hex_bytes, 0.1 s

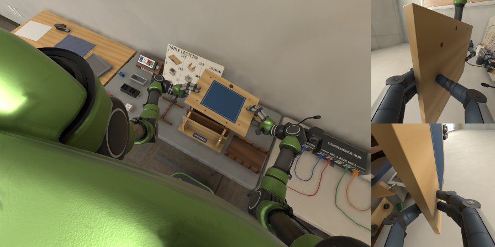R 334 732 404, -60 6 80, 5 -99 12, 6, tips 0 -11 144, 12 12 146, -12 12 146. L 63 678 485, 87 -40 -30, 38 91 -13, 7, tips 0 13 141, 12 -12 146, -12 -11 146. Base. Camera 1765, 0 91 41, 100 0 0

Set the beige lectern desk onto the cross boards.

8307F280D7F67FC7C7FFF80080080080080080080080080081F8277C67E580E81FFFF800800800800800800800800800800800800
